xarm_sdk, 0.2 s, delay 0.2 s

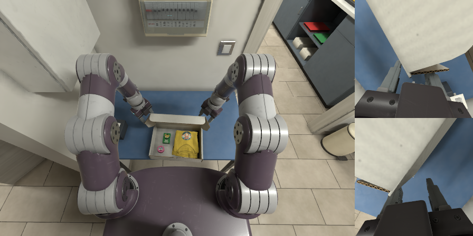R 466 -157 187, -1 20 -98, 73 67 12, 54. L 464 165 189, -1 -20 -98, -75 65 -12, 53. Base. Head 0 58. Camera 13 0 915, 53 0 -85, 0 -100 0
right.set_servo_cartesian([465.8, -156.8, 187.0, 172.8, -8.8, 133.8])
right.set_gripper_position(486)
left.set_servo_cartesian([464.3, 165.0, 189.0, -172.7, -9.0, -132.4])
left.set_gripper_position(479)
base.move(0.0, 0.0, 0.0)
head.move(0.0, 58.0)

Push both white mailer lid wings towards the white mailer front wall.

right.set_servo_cartesian([462.2, -159.2, 183.9, 170.8, -8.0, 138.4])
left.set_servo_cartesian([460.9, 167.4, 185.4, -170.8, -8.3, -136.8])
